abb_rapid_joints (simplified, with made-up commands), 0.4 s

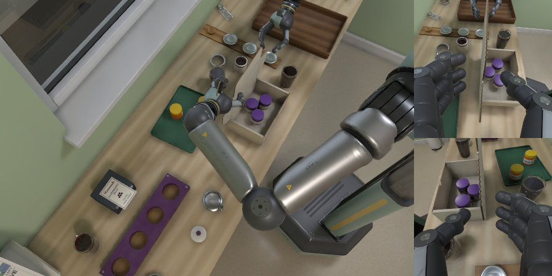R joints 74 17 -110 49 -32 60 124, 587 9 199, -29 82 -50, 94 33 -1, 34, tips 0 -27 145, 23 25 146, 0 25 146, -23 25 146. L joints 2 71 -9 101 -57 31 124, 485 314 300, 27 -81 -53, -95 -32 0, 48, tips 0 34 145, 23 -31 147, 0 -32 147, -23 -32 147. Torso joints 871. Base. Camera 57 777 1288, 32 -27 -91, -65 -76 0
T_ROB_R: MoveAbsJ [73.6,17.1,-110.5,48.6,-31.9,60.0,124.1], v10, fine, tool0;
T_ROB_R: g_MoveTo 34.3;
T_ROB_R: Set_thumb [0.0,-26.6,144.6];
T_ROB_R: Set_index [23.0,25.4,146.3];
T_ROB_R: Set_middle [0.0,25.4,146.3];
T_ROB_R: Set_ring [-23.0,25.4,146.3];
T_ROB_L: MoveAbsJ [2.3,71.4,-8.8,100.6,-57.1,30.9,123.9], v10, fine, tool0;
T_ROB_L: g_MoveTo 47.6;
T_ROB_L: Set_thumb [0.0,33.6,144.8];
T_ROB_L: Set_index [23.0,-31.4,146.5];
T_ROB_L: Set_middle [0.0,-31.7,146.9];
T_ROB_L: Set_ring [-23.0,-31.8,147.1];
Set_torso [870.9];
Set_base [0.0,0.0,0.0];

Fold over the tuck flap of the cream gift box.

T_ROB_R: MoveAbsJ [71.3,14.3,-109.3,47.4,-31.3,57.4,124.3], v100, fine, tool0;
T_ROB_R: g_MoveTo 33.1;
T_ROB_R: Set_thumb [0.0,-26.8,144.5];
T_ROB_R: Set_index [23.0,24.3,146.3];
T_ROB_R: Set_middle [0.0,24.3,146.3];
T_ROB_R: Set_ring [-23.0,24.3,146.3];
T_ROB_L: MoveAbsJ [7.7,65.9,-14.2,100.6,-57.6,25.0,123.8], v150, fine, tool0;
T_ROB_L: g_MoveTo 37.1;
T_ROB_L: Set_thumb [0.0,28.7,144.8];
T_ROB_L: Set_index [23.0,-27.3,146.5];
T_ROB_L: Set_middle [0.0,-26.2,146.8];
T_ROB_L: Set_ring [-23.0,-26.3,147.0];
